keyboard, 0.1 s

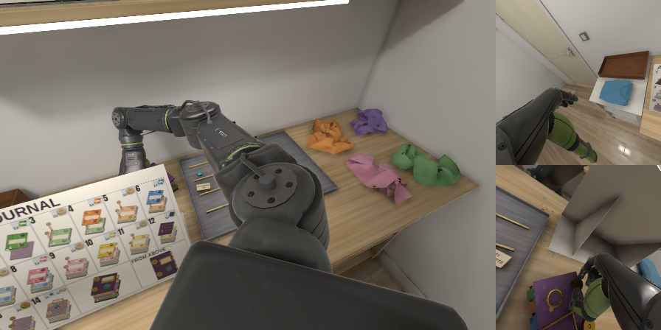R -323 554 459, 0 100 7, 13 7 -99, 10, tips 17 30 107, 18 65 109, 6 45 69, -10 42 62, -22 40 56. L -515 99 -174, 0 100 0, 97 0 -26, 96, tips 15 12 123, 21 -106 124, 4 -106 125, -13 -107 122, -28 -104 102. Base. Head -75 45. Camera 623, 0 70 71, 100 0 0

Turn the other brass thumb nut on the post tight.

R> z5 thumb 0 -2 0 index 0 2 0
